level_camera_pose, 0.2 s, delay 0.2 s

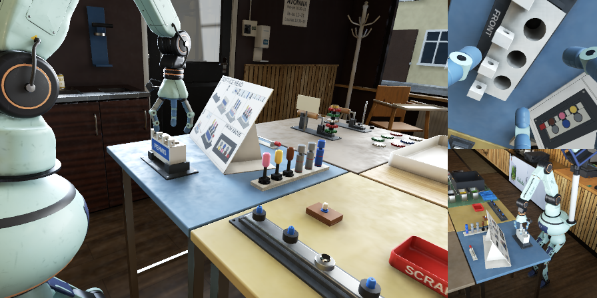R -155 246 905, -3 100 -2, 81 4 58, 88, tips 0 -52 147, 45 26 146, -45 26 146. Base. Camera 378, 1 33 94, 100 -4 0
R461561476497600498581504558088t500500500i500500500m500500500 B500500500

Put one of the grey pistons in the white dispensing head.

R464557473497600498580504560063t500513500i489493500m511493500
